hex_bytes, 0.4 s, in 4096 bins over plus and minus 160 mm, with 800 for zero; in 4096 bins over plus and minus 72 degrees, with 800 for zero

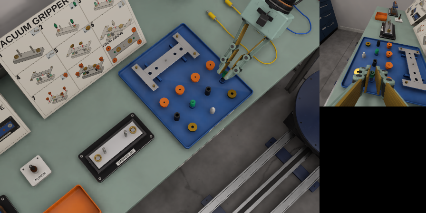R 209 1222 586, -49 71 -50, -72 0 70, 16. Base. Camera 1301, 0 93 36, 100 0 0

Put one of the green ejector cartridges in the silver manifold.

B9D8987A97FA809815FFF800800800
